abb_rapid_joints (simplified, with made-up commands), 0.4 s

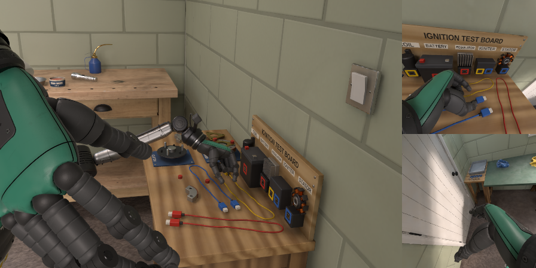R joints 34 123 26 116 -77 86 -46, 440 -319 444, 71 34 -62, 20 -94 -29, 96, tips 15 -12 123, 21 106 124, 4 106 125, -13 107 122, -28 104 102. L joints 29 49 10 86 74 -66 23, 602 422 70, 22 -64 -73, -94 -33 0, 14, tips 15 -26 125, 16 -67 126, 6 -43 74, -10 -40 66, -21 -39 60. Torso joints 179. Base. Camera 468 -577 598, 5 93 -36, 100 -4 3
T_ROB_R: MoveAbsJ [33.5,123.3,25.7,116.0,-76.6,85.9,-45.9], v10, fine, tool0;
T_ROB_R: g_MoveTo 96.0;
T_ROB_R: Set_thumb [14.9,-12.0,123.1];
T_ROB_R: Set_index [21.1,105.6,124.2];
T_ROB_R: Set_middle [3.9,106.3,125.3];
T_ROB_R: Set_ring [-12.5,106.7,121.6];
T_ROB_R: Set_little [-28.1,104.4,102.2];
T_ROB_L: MoveAbsJ [29.5,49.0,10.0,85.7,74.3,-65.9,22.9], v10, fine, tool0;
T_ROB_L: g_MoveTo 14.1;
T_ROB_L: Set_thumb [15.4,-26.1,124.6];
T_ROB_L: Set_index [15.5,-67.3,125.7];
T_ROB_L: Set_middle [6.1,-43.2,74.0];
T_ROB_L: Set_ring [-10.0,-40.3,65.8];
T_ROB_L: Set_little [-20.8,-38.8,59.6];
Set_torso [178.9];
Set_base [0.0,0.0,0.0];

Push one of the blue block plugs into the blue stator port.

T_ROB_L: MoveAbsJ [29.7,48.5,9.2,85.7,73.7,-65.4,23.3], v10, fine, tool0;
T_ROB_L: g_MoveTo 14.7;
T_ROB_L: Set_thumb [15.3,-26.2,124.6];
T_ROB_L: Set_index [15.3,-67.6,125.7];
T_ROB_L: Set_middle [6.1,-43.2,73.9];
T_ROB_L: Set_ring [-10.1,-40.4,65.7];
T_ROB_L: Set_little [-21.3,-38.8,59.1];
Set_base [0.0,-0.1,0.0];
